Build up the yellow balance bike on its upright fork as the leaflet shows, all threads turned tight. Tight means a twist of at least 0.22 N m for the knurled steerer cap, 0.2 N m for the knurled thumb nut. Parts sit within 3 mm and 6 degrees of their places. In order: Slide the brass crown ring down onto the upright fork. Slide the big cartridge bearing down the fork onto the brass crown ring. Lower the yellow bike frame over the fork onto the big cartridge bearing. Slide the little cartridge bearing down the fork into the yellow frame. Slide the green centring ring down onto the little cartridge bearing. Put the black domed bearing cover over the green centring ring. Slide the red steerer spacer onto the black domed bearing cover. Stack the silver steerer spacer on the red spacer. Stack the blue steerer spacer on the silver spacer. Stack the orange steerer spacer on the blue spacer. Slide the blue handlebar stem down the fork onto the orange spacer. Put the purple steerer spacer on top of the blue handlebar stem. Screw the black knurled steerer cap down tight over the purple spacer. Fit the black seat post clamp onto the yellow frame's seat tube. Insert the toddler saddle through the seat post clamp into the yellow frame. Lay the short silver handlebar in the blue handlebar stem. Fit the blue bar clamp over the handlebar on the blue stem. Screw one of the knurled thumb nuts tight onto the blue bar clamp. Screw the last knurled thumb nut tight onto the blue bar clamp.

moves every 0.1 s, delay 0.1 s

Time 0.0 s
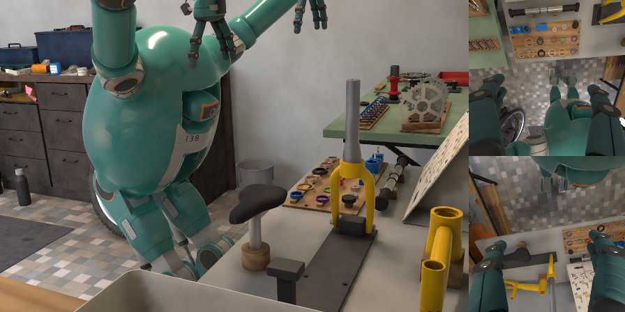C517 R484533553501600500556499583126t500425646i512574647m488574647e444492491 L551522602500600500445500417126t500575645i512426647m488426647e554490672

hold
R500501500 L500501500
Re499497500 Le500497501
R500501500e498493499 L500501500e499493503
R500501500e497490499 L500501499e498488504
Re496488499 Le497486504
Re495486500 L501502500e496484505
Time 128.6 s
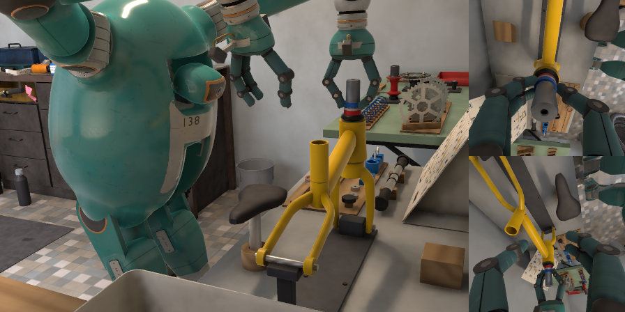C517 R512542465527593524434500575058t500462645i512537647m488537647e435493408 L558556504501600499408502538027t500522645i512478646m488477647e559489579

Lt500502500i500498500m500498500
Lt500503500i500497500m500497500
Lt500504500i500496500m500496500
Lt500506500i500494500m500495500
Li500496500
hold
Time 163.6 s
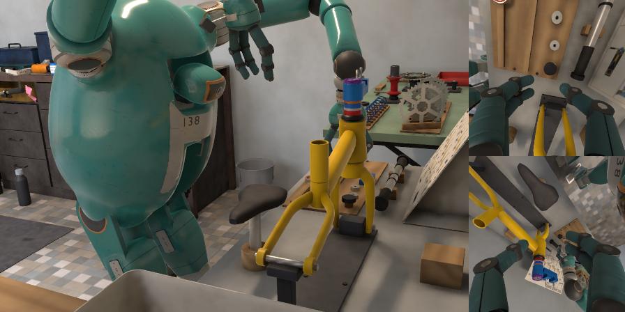C517 R509535493525596512457500590058t500462645i512537647m488537647e459480420 L565605546499600500595501470040t500529645i512472647m488472647e561506608

L501527500
R500499500 L501513500
hold
hold
hold
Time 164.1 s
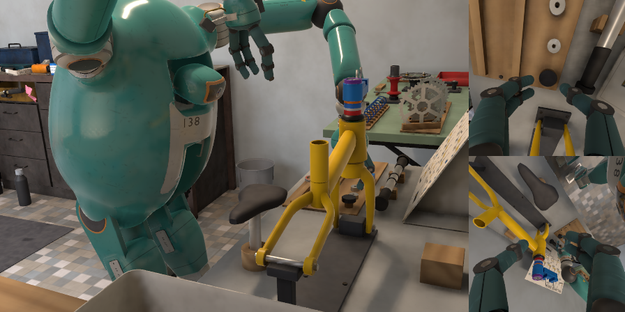C517 R509534493525596512457500590058t500462645i512537647m488537647e459480420 L566618545499600500595501470040t500529645i512472647m488472647e562513604

hold
L501506500
L502513500
L501515500
L501513500
L500512500
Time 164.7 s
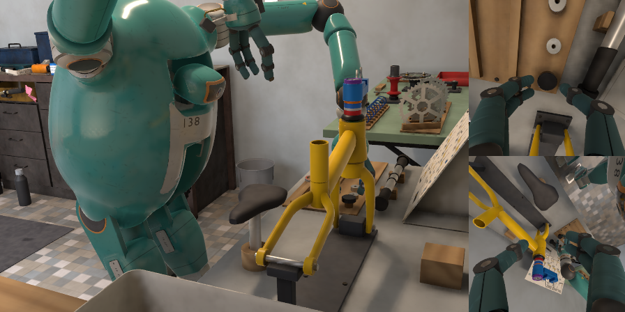C517 R509535493525596512457500590058t500462645i512537647m488537647e459480420 L567622545499600500595501470040t500529645i512472647m488472647e563516603

L500511500
L500506500
hold
L500500500
Lt500496500i500505500m500504500
Lt500495500m500505500
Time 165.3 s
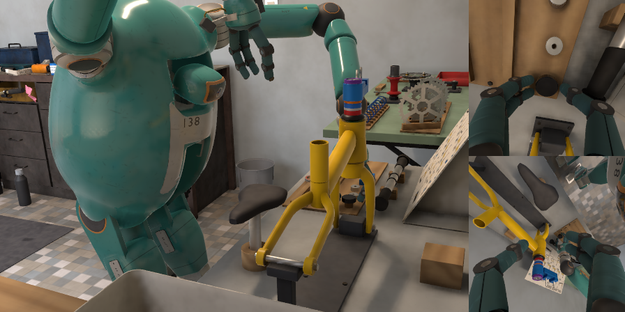C517 R509534493525596512457500590058t500462645i512537647m488537647e459480420 L567626545499600500595501470040t500529645i512472647m488472647e563518602

Li500505500
Lt500495500i500505500m500505500
Lt500495500i500505500m500505500
Lt500498499i500502499m500501499
Lt500492497i500507497m500505498
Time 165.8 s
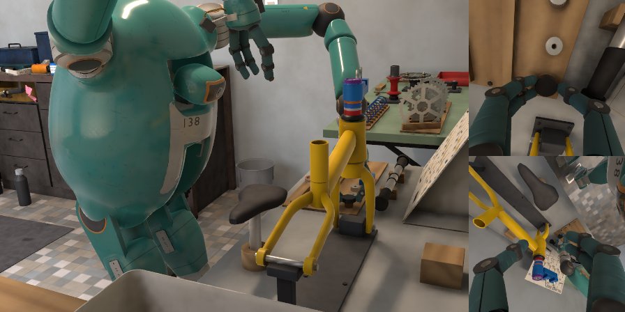C517 R509534493525596512457500590058t500462645i512537647m488537647e459480420 L567626545499600500595501470029t500524646i512477647m488478647e563519602

Lt500485495i500512496m500510497
Lt500483494i500514496m500512497
Lt500483494i500514496m500513497
Lt500483494i500515496m500513496
hold
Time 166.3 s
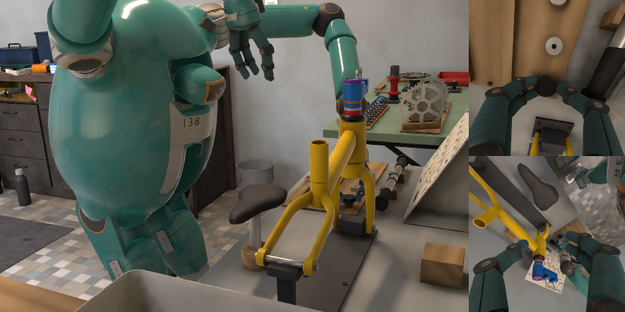C517 R509534493525596512457500590058t500462645i512537647m488537647e459480420 L567626545499600500595501470027t500522645i512478646m488479646e563519602

Lt500487496i500511497m500509497
L500498500
L500488500
L500475500500499500500
L496463501500495500500e496474510
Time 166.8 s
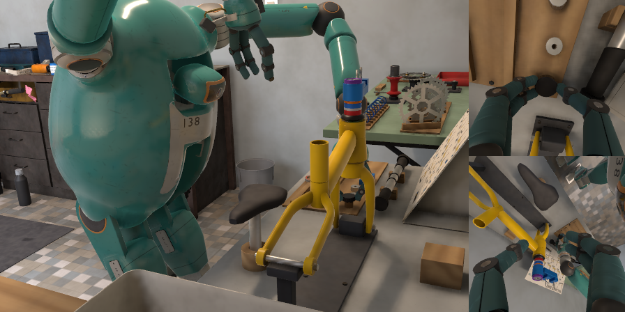C517 R509535493525596512457500590058t500462645i512537647m488537647e459480420 L567624545499600500595501470027t500523645i512478647m488479646e563517602

L491454501500491500500
L488448501501486500500t500486495i500512496m500510497
L485445502501483500500
L483443502500482500500t500484494i500513495m500511496
L483444502500481501500t500482493i500515495m500513496e487470515
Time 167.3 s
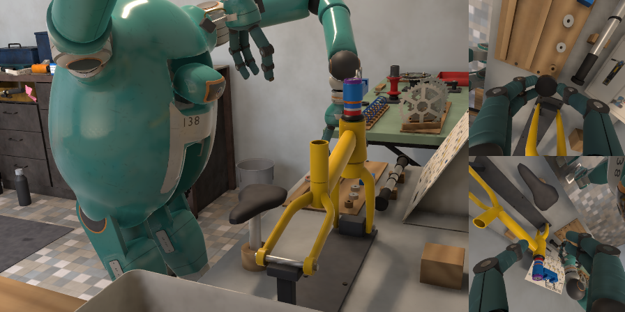C517 R509535493525596512457500590058t500462645i512537647m488537647e459480420 L562599546500600500599500490027t500523645i512478647m488479646e559502610

L484445502501481501500t500481493e487472513
L484444502501481501500e486475512
L484444502501482501500e485474511
L483444502501482500500
L483444502500481500500
